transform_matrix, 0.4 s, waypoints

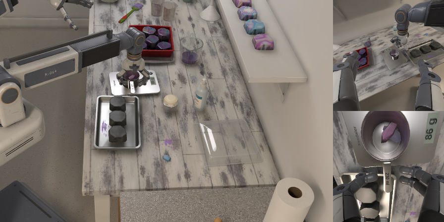R 623 -253 69, 0 1 -100, 75 -66 -1, 42, tips 0 -30 129, 12 29 131, -12 29 131. L 585 5 317, 42 -76 -50, -90 -38 -20, 126, tips 0 75 145, 12 -74 147, -12 -74 147. Camera -533 -1256 1308, 61 43 -67, 63 -77 8
right matrix: 0.663 0.748 -0.002 0.623 0.748 -0.663 0.009 -0.253 0.005 -0.007 -1.000 0.069; gripper: 0.042; thumb: 0.000 -0.030 0.129; index: 0.012 0.029 0.131; middle: -0.012 0.029 0.131
left matrix: 0.036 -0.905 0.424 0.585 -0.536 -0.376 -0.756 0.005 0.844 -0.200 -0.498 0.317; gripper: 0.126; thumb: 0.000 0.075 0.145; index: 0.012 -0.074 0.147; middle: -0.012 -0.074 0.147

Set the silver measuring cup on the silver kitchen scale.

right matrix: 0.668 0.744 0.001 0.623 0.744 -0.668 0.008 -0.253 0.007 -0.005 -1.000 0.130; gripper: 0.054; thumb: 0.000 -0.037 0.135; index: 0.012 0.041 0.142; middle: -0.012 0.040 0.142
left matrix: 0.035 -0.905 0.424 0.584 -0.536 -0.375 -0.756 0.005 0.844 -0.201 -0.498 0.317
